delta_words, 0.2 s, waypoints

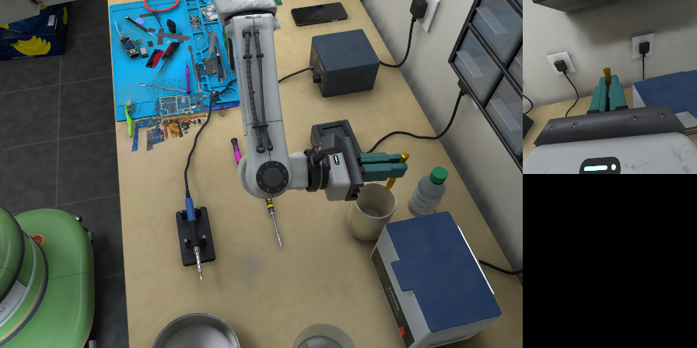R 221 618 436, 99 8 12, 12 -1 -99, 8. Camera 821, 0 83 56, 100 0 0

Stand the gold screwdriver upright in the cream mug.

R down 41 away 1 tipaway 0 close 8
